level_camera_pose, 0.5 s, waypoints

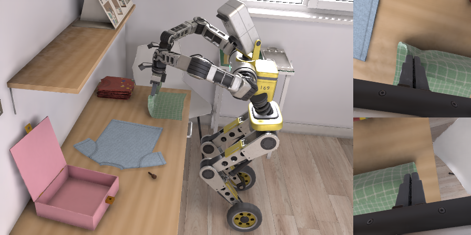R -44 873 1892, -17 99 1, 9 0 100, 2. L -65 873 1641, -16 99 1, 9 0 100, 2. Base. Camera 1002, 3 53 85, 100 -6 0
R489718723483599501509500600002 L484718660484599501509500600002 B500500500

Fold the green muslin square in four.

R493718722484599501509500600005 L488718660484599501509501600000
